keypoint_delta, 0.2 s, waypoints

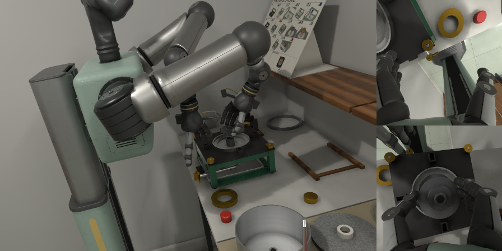R 83 475 1059, -53 85 7, -9 -14 99, 74, tips 0 -50 145, 23 37 146, 0 42 147, -23 49 147. L -50 475 911, 1 100 0, -34 0 -94, 126, tips 0 87 138, 23 -85 140, 0 -86 140, -23 -85 140. Base. Camera 1448, -7 38 92, 99 17 0

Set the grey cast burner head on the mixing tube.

R486512496499499518502501487t500508500i500500500m500495500r500490500 L499500501502500504500500496t500500500i500500500m500500500r500499500 B500500500
